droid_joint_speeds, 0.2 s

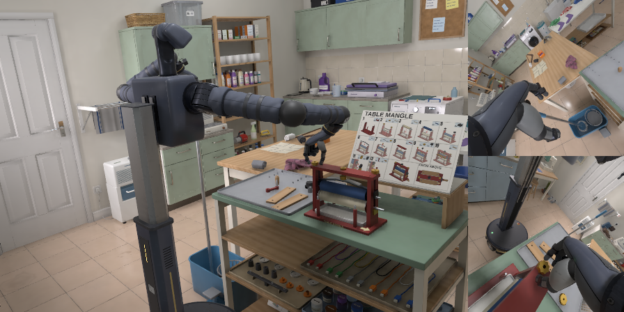R joints 60 71 -70 77 118 -92 -109, 437 -431 235, 0 0 -100, -36 93 0, 21, tips 16 21 125, 15 72 125, 6 43 74, -10 40 66, -21 39 59. L joints 75 83 -38 128 86 -94 42, 411 345 512, 0 1 -100, -100 0 0, 75, tips 15 -2 125, 24 -92 125, 6 -92 126, -10 -40 66, -21 -40 59. Torso joints 904. Base. Camera -815 -1355 701, 63 73 -26, 74 -67 -8

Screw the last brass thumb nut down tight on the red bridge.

[0.01, -0.02, 0.00, -0.01, -0.01, 0.00, 0.01, 0.78, 0.000, 0.000, 0.000, 0.000, 0.000, 0.000, 0.000, 0.000, 0.000, 0.000, 0.000, 0.000, 0.000, 0.000, 0.000, -0.01, 0.00, -0.01, -0.02, -0.01, 0.01, -0.02, 0.22, 0.000, 0.000, 0.000, 0.000, 0.000, 0.000, 0.000, 0.000, 0.000, 0.000, 0.000, 0.000, 0.000, 0.000, 0.000, 0.000, 0.000, 0.000, 0.00]
